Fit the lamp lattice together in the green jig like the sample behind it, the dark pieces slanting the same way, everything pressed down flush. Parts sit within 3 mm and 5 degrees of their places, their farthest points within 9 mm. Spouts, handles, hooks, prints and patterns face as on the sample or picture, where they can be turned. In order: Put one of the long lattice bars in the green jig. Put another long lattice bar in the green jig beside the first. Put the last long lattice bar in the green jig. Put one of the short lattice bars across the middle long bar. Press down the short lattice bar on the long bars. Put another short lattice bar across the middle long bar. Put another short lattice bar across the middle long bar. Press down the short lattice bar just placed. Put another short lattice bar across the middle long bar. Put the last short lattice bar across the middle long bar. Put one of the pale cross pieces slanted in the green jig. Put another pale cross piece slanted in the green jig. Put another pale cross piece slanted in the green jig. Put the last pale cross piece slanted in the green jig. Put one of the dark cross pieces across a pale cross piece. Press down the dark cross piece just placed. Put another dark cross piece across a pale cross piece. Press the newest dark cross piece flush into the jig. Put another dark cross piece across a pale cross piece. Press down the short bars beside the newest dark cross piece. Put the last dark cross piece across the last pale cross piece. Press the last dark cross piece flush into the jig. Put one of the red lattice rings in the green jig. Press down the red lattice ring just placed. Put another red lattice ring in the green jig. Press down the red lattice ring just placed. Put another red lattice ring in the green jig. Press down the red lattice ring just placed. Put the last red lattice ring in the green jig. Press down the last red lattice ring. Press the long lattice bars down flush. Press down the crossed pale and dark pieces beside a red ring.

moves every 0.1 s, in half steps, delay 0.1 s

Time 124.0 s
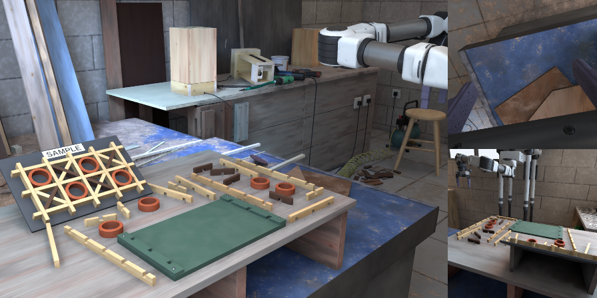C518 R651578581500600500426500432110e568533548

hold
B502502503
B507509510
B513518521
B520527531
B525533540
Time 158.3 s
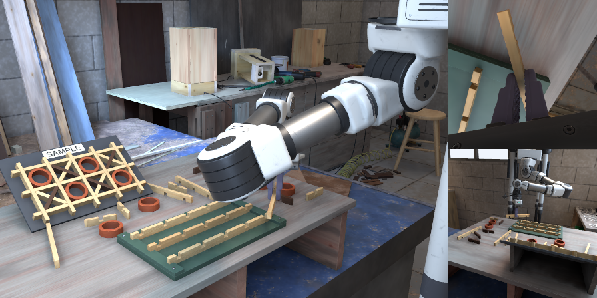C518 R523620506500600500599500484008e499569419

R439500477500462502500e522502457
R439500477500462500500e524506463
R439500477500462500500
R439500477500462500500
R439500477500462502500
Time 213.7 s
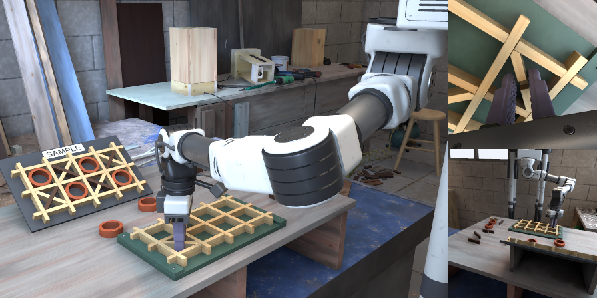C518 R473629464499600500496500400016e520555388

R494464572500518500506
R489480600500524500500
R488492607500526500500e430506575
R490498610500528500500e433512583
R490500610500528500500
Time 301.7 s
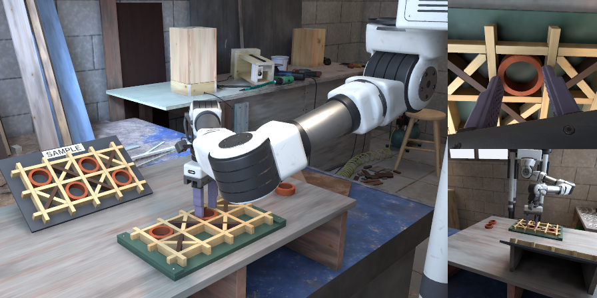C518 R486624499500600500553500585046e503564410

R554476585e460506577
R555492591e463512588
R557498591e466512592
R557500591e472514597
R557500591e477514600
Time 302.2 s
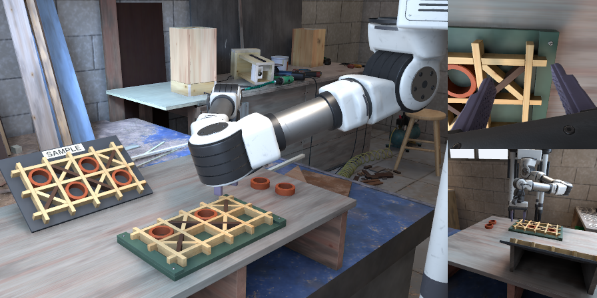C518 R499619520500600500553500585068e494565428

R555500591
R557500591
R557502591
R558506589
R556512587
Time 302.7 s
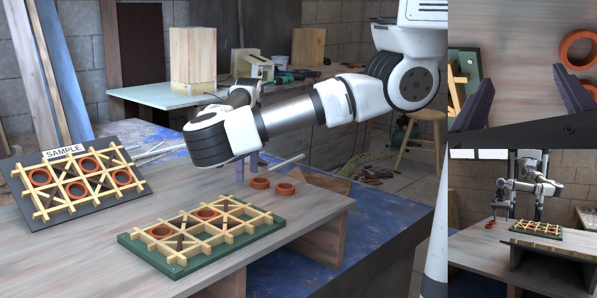C518 R514620544500600500553500585068e489567454

R548520576
R536528558
R519530533e513520534
R508526513
R502516502
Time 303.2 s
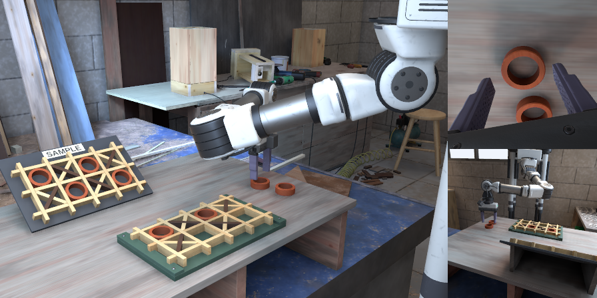C518 R523626558500600499553500585068e492570473

hold
hold
hold
R500510500
R500520500500502502500
R500522500
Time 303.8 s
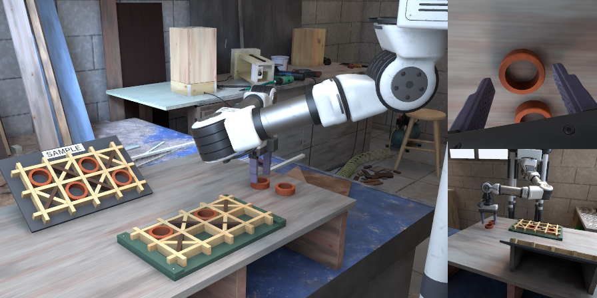C518 R523628558500600500553500585068e492571473

R500516500500500500500
hold
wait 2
R500502500500500500460
R500502500500500500460
R500500500500500500460
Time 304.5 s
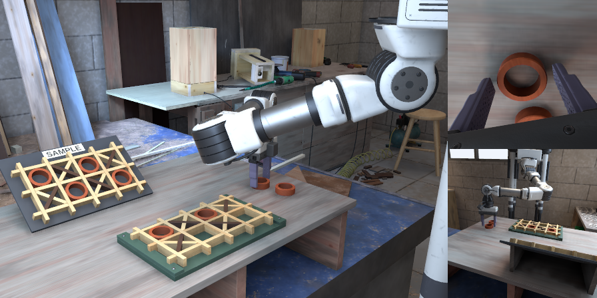C518 R523631558500600500554500584068e493573473

hold
R500500500500500500460
R500500500500500500490
R500500500500500500490
R500500500500500500490
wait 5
R500476500
R499454496
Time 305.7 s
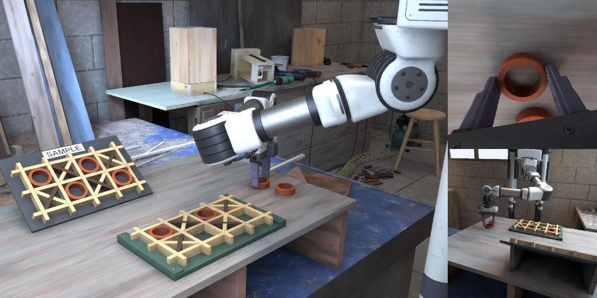C518 R523631558500600500554500584054e493572473

R492440471
R485446437
R479462410
R475482397e493496394
R474494391e503502385
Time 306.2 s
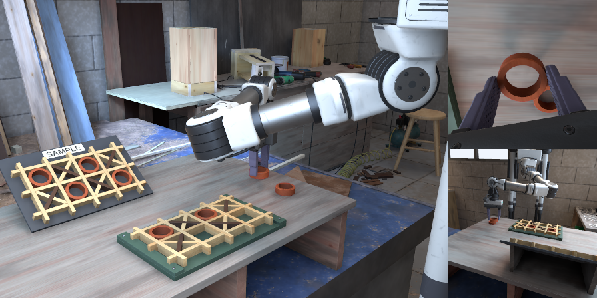C518 R520619548499600501553500585054e490568463

R474498391e511502382
R475500391
R475502391
R474502391
R475504395
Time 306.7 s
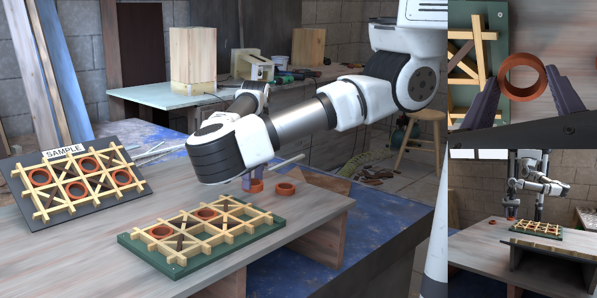C518 R514618520499600501554500584054e493567432

R477508406
R481512422e545494416
R487516450e534502446
R494518473
R497514490
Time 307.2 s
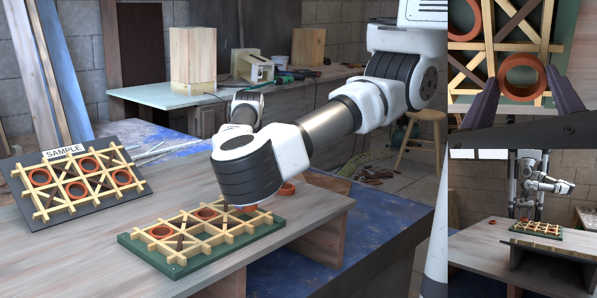C518 R509621498500600500554500584054e505565407

hold
hold
hold
R500502502
R500506500
R500510500
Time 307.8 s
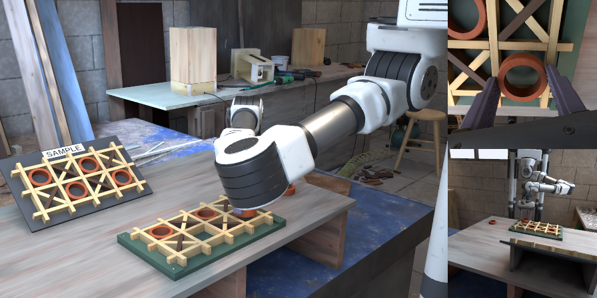C518 R508623498499600500554500584054e505565407

R500510500
R500512500
R500514500
R500512500
hold
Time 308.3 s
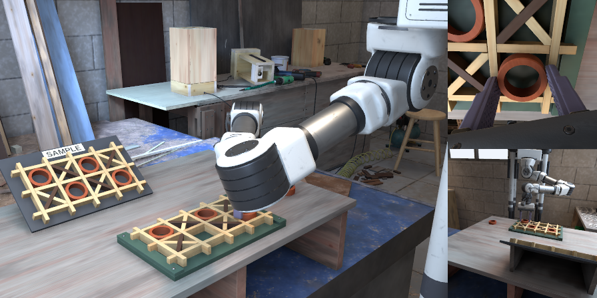C518 R508625498499600500554500584054e505566407

hold
hold
R500502500500500500510
R500502500500500500508
hold
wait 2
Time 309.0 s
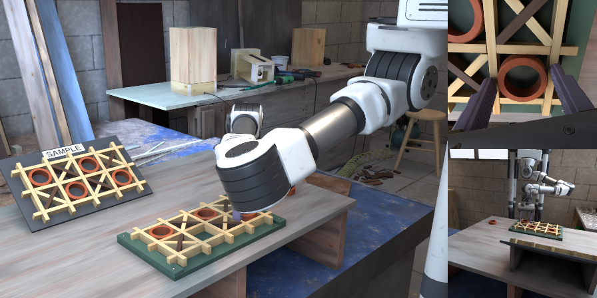C518 R508626498499600500554500584062e505566407

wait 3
R500486500
R500474502500500500484
R500478502
hold
hold
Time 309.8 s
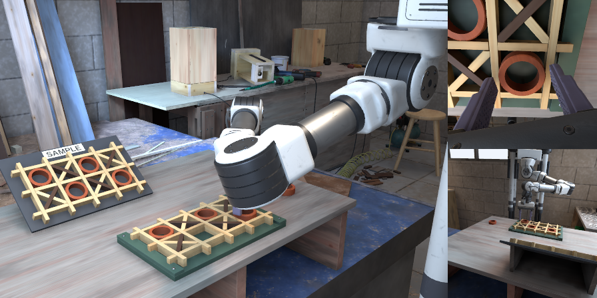C518 R508622498499600500554500584062e505565407

hold
hold
hold
hold
hold
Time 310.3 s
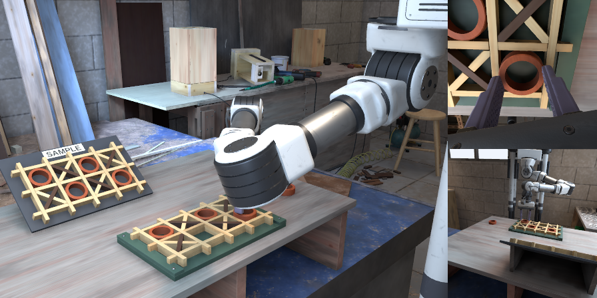C518 R508622498499600500554500584046e505565407

hold
R500512500
R500524500
R500528500
R500524500
R500522500
R500526500
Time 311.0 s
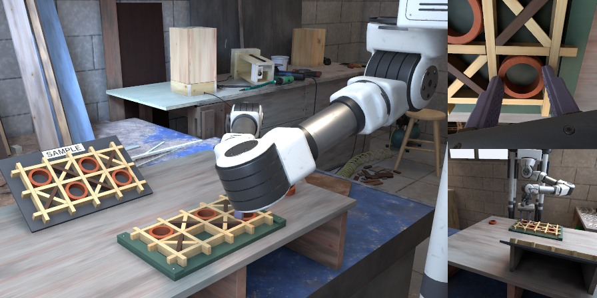C518 R508626498499600500554500584046e505566407

R500528500
hold
hold
R500502500
R503478505e495498505
R520464531
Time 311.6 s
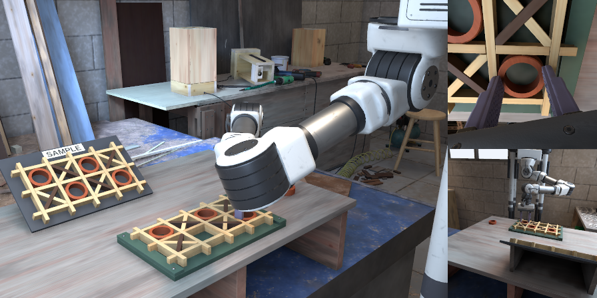C518 R508626498500600500554500584046e505566407

R540460560500500500522
R553476582
R554490589
R555498591e465524618
R558498589e466504620
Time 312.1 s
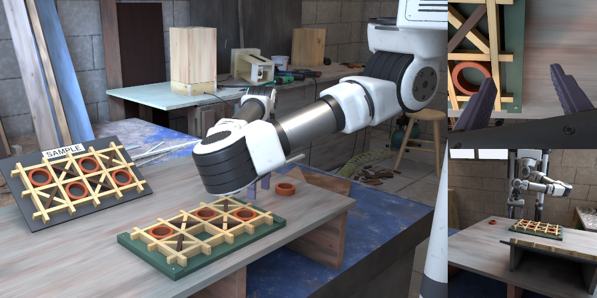C518 R520619517500600500553500585068e494569431

R557500591e468482623
R555502591
R556506589
R554512587
R546520573
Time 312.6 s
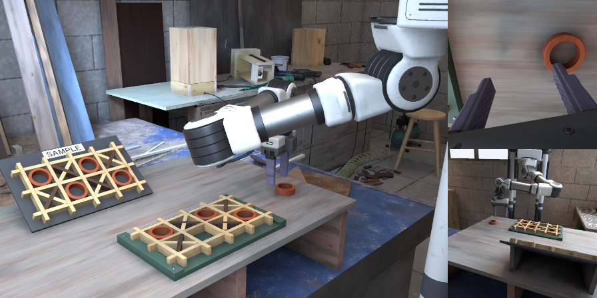C518 R533620538500600499553501585068e489567456

R534528556
R520530531
R508526513
R500516502
R500506500
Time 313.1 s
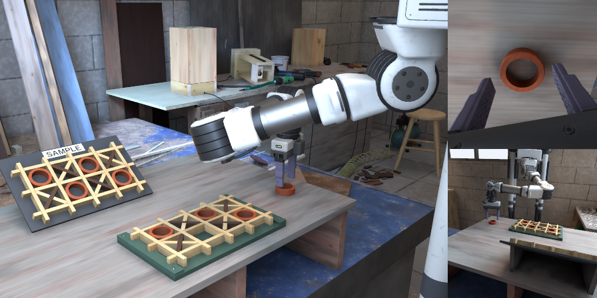C518 R540626548500600500553500585068e492571471

hold
R500500500
R500502500
R500510500
R500520500
R500520500
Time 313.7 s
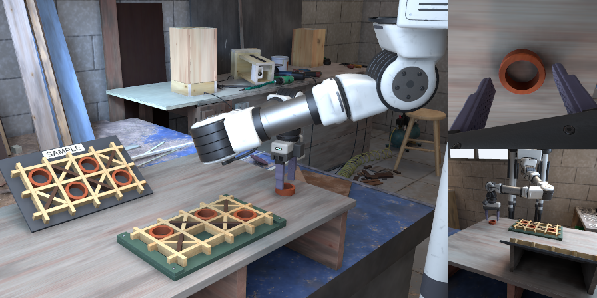C518 R540628548500600500554500584068e492571471

R500516500
R500508500
R500504500
hold
R500500500500500500460
R500500500500500500460
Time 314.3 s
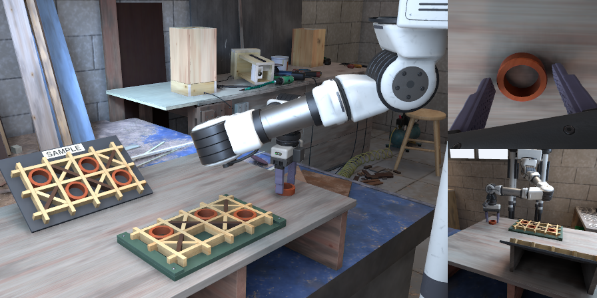C518 R540631548500600500554500584068e492573471

R500500500500500500460
hold
hold
R500500500500500500460
R500500500500500500490
R500500500500500500490
R500500500500500500490
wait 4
R500476500
R497454495
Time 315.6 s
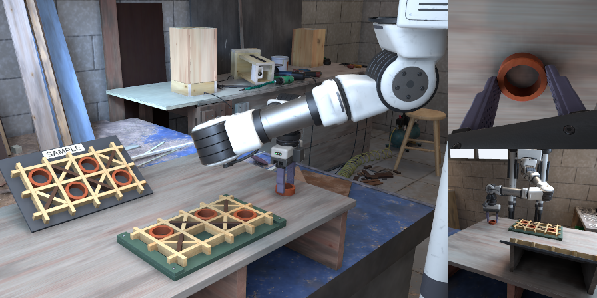C518 R540631548500600500554500584053e492572471

R480442473e488478472
R459446446e484478433
R441462423e486480401
R432480411
R431494407
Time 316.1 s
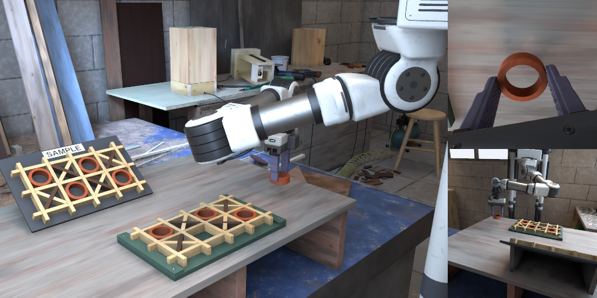C518 R532619539500600501553500585053e489567459

R429498405
R429500407
R429502407
R429500407e541484383
R429500407
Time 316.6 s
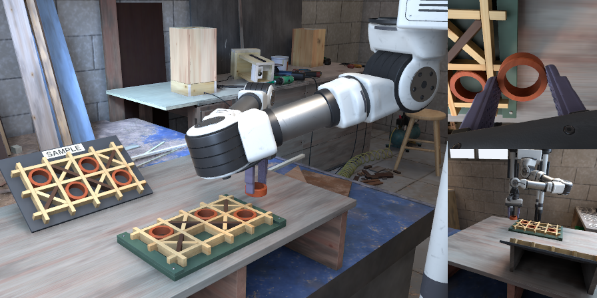C518 R513618512500600500554500584053e496561421

R429500407
R429500407
R429500407
R428502409
R436506416e551490443
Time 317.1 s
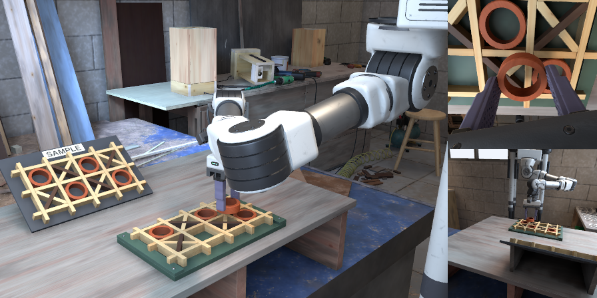C518 R496618491500600500554500584053e507557401

R446512429
R464516454
R481518475
R493514491
hold
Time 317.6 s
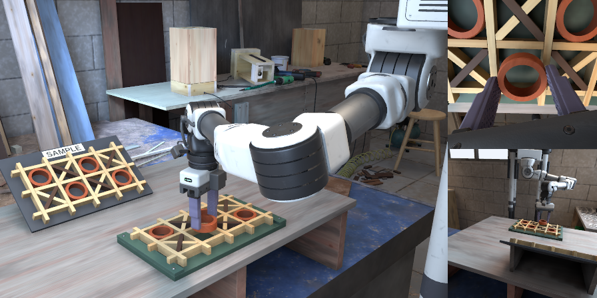C518 R485621475500600500554500584053e516555391

hold
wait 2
R500502500
R500506500
R500510500
R500510500
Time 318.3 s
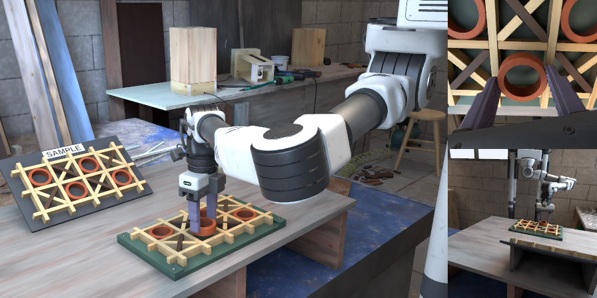C518 R485623475500600500554501584053e516556391

R500514500
R500516500
R500512500
hold
R500502500
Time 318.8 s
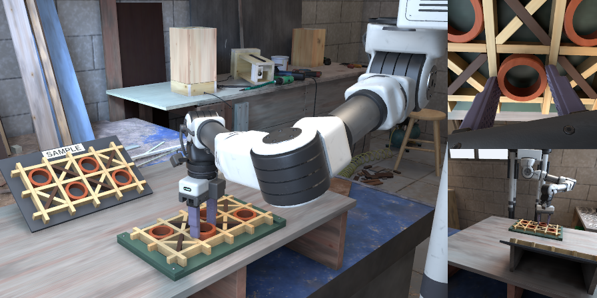C518 R484626475500600500554501584053e516557391

hold
R500502500500500500510
R500502500500500500509
hold
hold
hold
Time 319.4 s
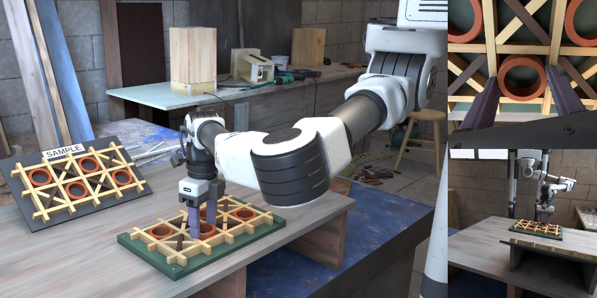C518 R484626475500600500554500584062e516557391

hold
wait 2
R500486500
R500476502500500500484
R500480500
hold
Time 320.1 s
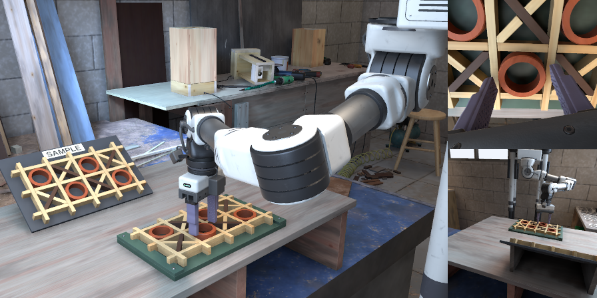C518 R484623475500600500554500584062e516556391

hold
hold
hold
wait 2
R500512500
R500522500
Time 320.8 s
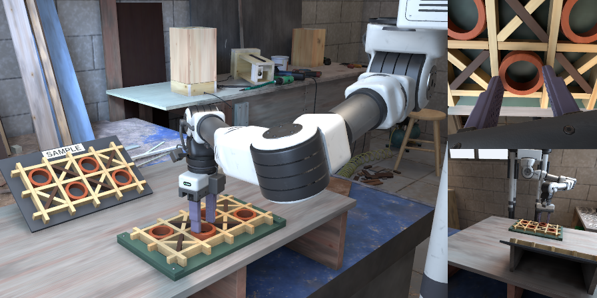C518 R484623475500600500554500584046e516556391

R500526500
R500526500
R500524500
R500526500
R500528500
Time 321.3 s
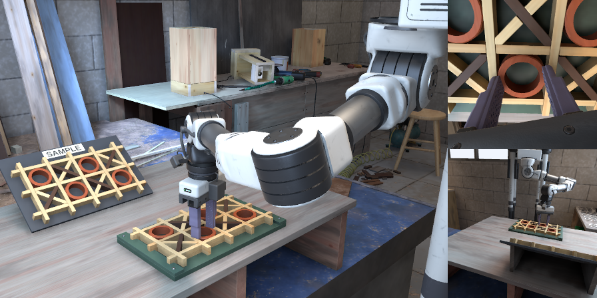C518 R484626475499600500554501584046e516557391

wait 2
R500510500
R500494502500496500503
R501486510500486500503
R501484520500474500503
R502490529500466500503e485518520
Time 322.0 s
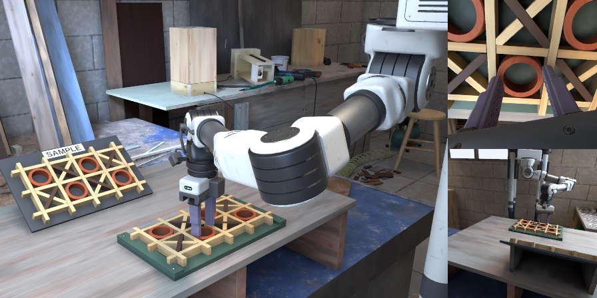C518 R485624477500600500546500589049e515557392

R502496531500462500500
R502498531500460500500
R502500529500460500500
R502500531500460500500
R502500531500460500500
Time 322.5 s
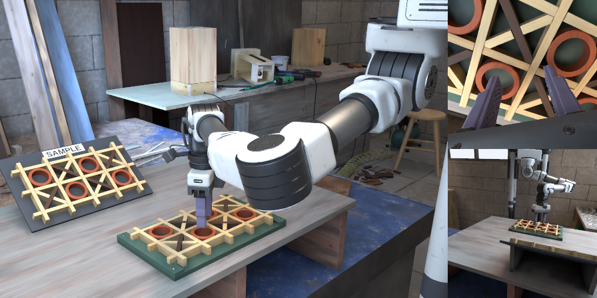C518 R485624485500600500513500599049e511562398

R501500533500460500500
R502502531500460500500
R502502531500460500500
R502502531500460500500e488524527
R502502531500460500500e490528529
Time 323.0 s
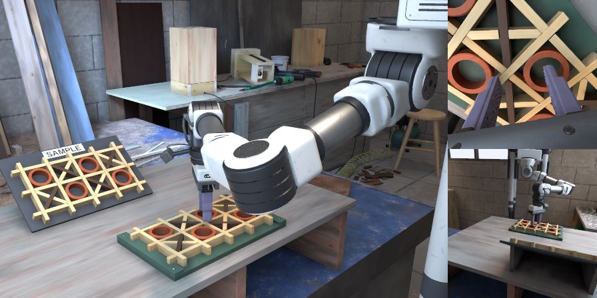C518 R485624493500600500477500597049e507566405

R502504529500462500500
R501506522500470500500
R500508516500480500500
R499512508500490500500
R499516504
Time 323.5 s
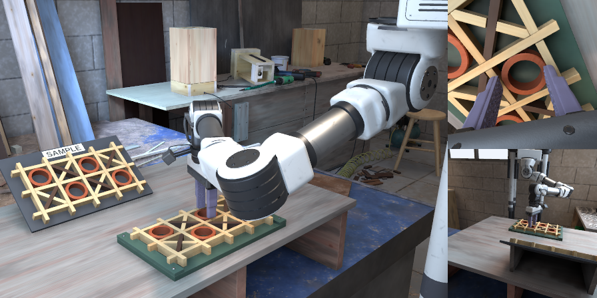C518 R485625498500600500456500590049e505570409

R500518500
R502520500500500500500
R500524500
R502528500
hold
hold
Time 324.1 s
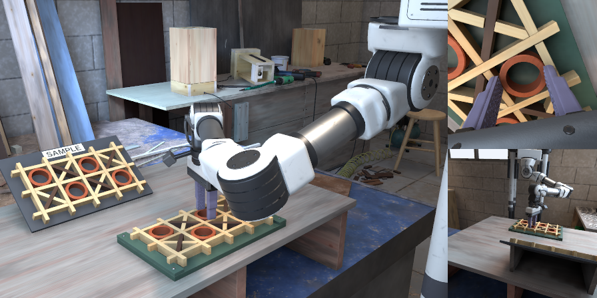C518 R485626498500600500455500589049e505571410

R500528500500500500504
R500526500
hold
hold
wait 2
R502508500
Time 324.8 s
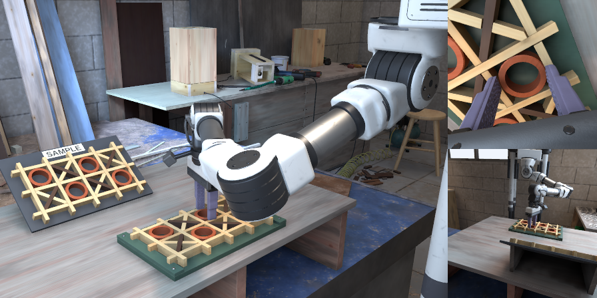C518 R485626498499600500455500589053e505571410

R498494498500500498460
R482486483500500498460
R462482468500500500460
R450490458500500500460
R448498458500500500469
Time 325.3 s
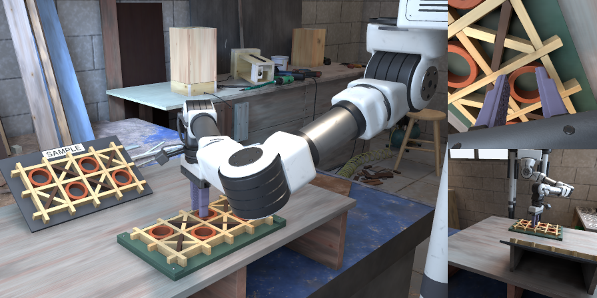C518 R479624493500600500455500589017e506568406

R459504466
R473504478
R487506490
R495506495
R498512500
